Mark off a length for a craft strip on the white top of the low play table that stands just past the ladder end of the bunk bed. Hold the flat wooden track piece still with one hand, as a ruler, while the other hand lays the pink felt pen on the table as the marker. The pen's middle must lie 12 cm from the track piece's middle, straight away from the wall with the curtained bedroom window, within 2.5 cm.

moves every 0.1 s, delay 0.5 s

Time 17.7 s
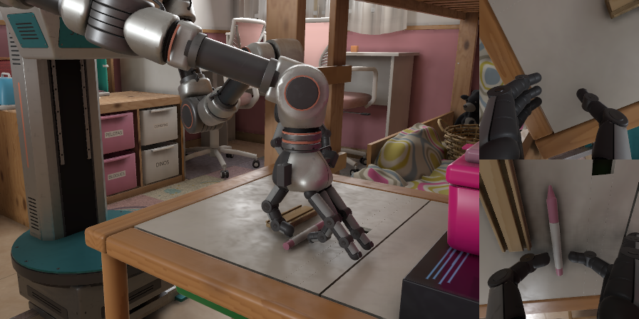C514 R524574415502600498578497438026t500477629i523601631m500521630r477603629e449489451 L535560495519595475408509462057t500538645i523464647m500464647r477464647e474545564

Re501501502
hold
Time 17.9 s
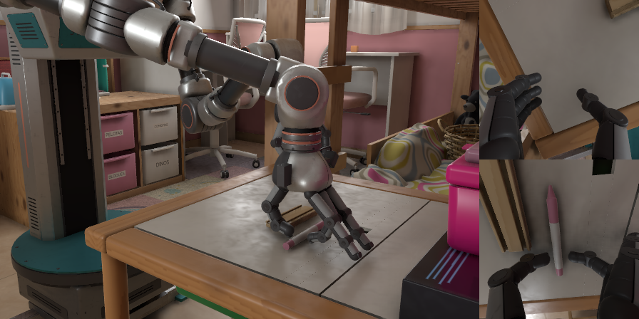C514 R524574415502600498578497438026t500477629i523601631m500521630r477603629e449489451 L535560495519595475408509462057t500538645i523464647m500464647r477464647e474545564

Rt500499501
Rt500504501i500502498m500496500
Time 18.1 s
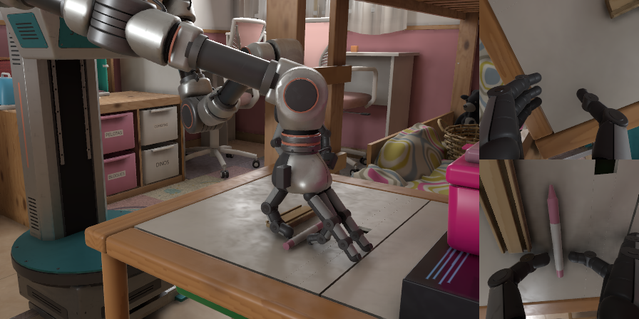C514 R524575416502600498578497438026t500477629i523601631m500521630r477603629e449490452 L535560495519595475408509462057t500538645i523464647m500464647r477464647e474545564

Rt500505501m500495500
hold
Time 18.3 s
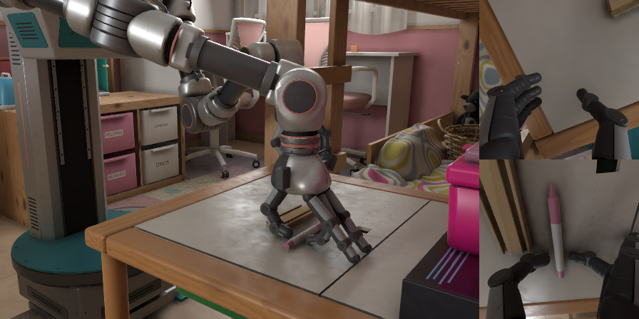C514 R524575416502600498578497438026t500478628i523601631m500521630r477603629e450490454 L535560495519595475408509462057t500538645i523464647m500464647r477464647e473545564

Rm500495500
Rt500503500m500495500
Rm500495500
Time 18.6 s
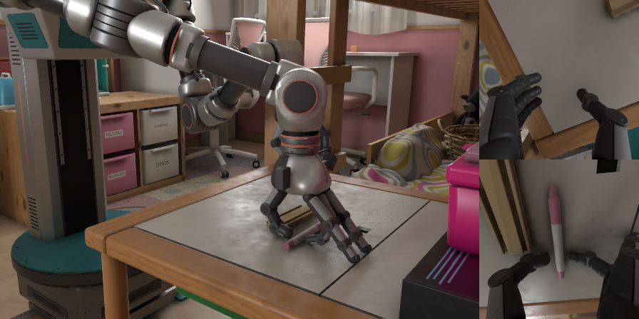C514 R524575416502600498578497438025t500478628i523601631m500521630r477603629e450490454 L535560495519595475408509462057t500538645i523464647m500464647r477464647e474545564

Rt500503500m500495500
Rt500503500m500495500
